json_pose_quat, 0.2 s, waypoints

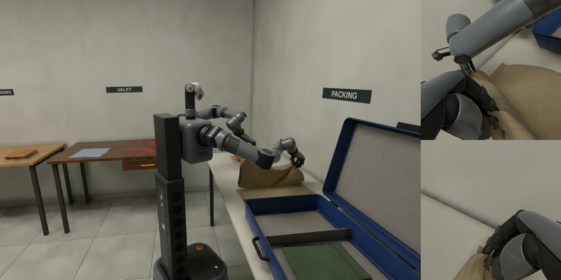R 686 -279 150, 11 35 -93, 95 -32 -1, 0, tips 16 45 120, 25 60 125, 6 61 124, -13 56 121. L 371 -176 255, 0 0 -100, -85 53 0, 0, tips 17 -45 121, 25 -59 125, 6 -58 124, -13 -51 121. Base. Camera -606 -1299 723, 51 83 -25, 85 -53 -2
{"right": {"position": [0.686, -0.279, 0.150], "rotation": [0.112, -0.797, -0.574, -0.148], "gripper": 0.000, "thumb": [0.016, 0.045, 0.120], "index": [0.025, 0.060, 0.125], "middle": [0.006, 0.061, 0.124], "ring": [-0.013, 0.056, 0.121]}, "left": {"position": [0.371, -0.176, 0.255], "rotation": [0.003, 0.483, -0.875, 0.000], "gripper": 0.000, "thumb": [0.017, -0.045, 0.121], "index": [0.025, -0.059, 0.125], "middle": [0.006, -0.058, 0.124], "ring": [-0.013, -0.051, 0.121]}, "base": [0.000, 0.000, 0.000]}

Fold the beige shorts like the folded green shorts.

{"right": {"position": [0.692, -0.264, 0.143], "thumb": [0.021, 0.071, 0.106], "index": [0.023, 0.039, 0.115], "middle": [0.006, 0.051, 0.120]}, "left": {"position": [0.379, -0.156, 0.252], "rotation": [-0.013, 0.499, -0.867, -0.009], "thumb": [0.021, -0.071, 0.107], "index": [0.023, -0.037, 0.115], "middle": [0.006, -0.047, 0.119], "ring": [-0.013, -0.052, 0.121]}}
